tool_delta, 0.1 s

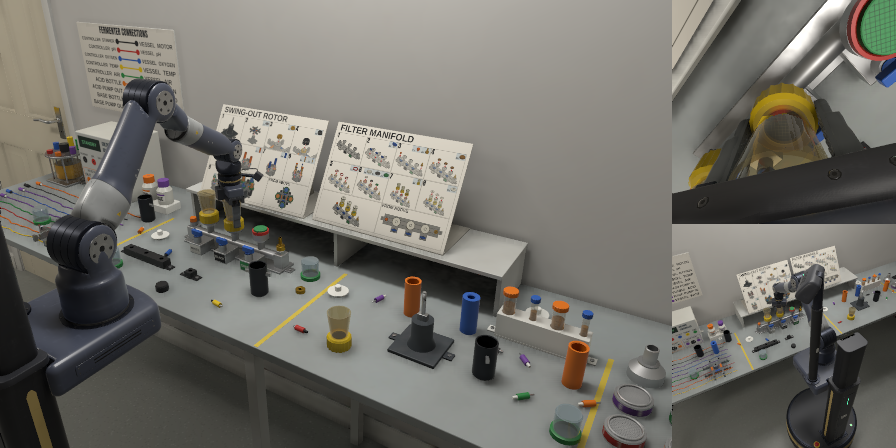R -320 738 1590, 0 100 0, 44 0 -90, 58. Base. Camera 853, 0 43 90, 100 1 0

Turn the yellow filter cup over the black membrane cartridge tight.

R499500500499500553492 B500500500
